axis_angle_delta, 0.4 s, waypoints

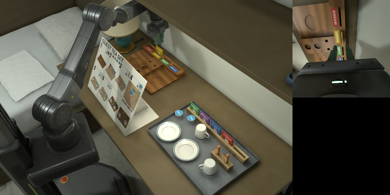R 686 366 134, 1 -1 -100, 98 21 1, 26. Base. Camera 187 -904 1126, 20 66 -72, 92 -38 -10

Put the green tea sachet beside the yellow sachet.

position: -0.9 -14.0 0.4; rotation: 0.07 0.74 -0.67 0.7
base: 0.0 0.0 0.0
